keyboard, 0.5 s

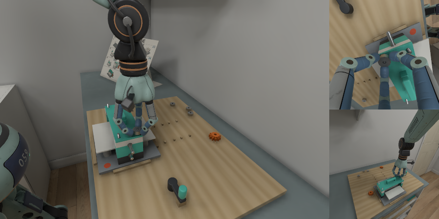R -63 265 371, 0 100 0, -87 0 50, 22, tips 0 -18 147, 18 9 147, -16 10 147. Base. Camera 1237, 1 49 87, 100 -3 0

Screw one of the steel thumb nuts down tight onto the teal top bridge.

> a1 e59 x18 thumb 0 10 -6 index -16 -8 -10 middle 13 -9 -10
